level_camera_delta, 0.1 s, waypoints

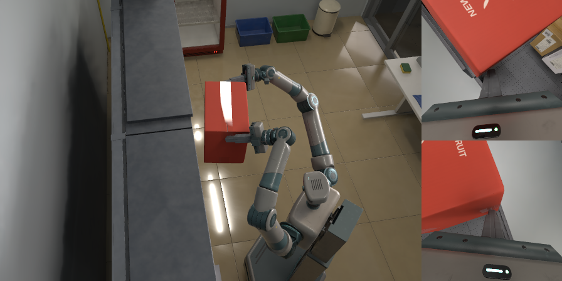R 88 1319 1250, -88 -15 -45, -9 -89 45, 0. L 98 1315 909, -87 42 24, 27 83 -48, 0. Camera 2930, 1 82 57, 100 -1 0

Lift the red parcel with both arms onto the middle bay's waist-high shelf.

R501533479500495501500 L502537511501505501500
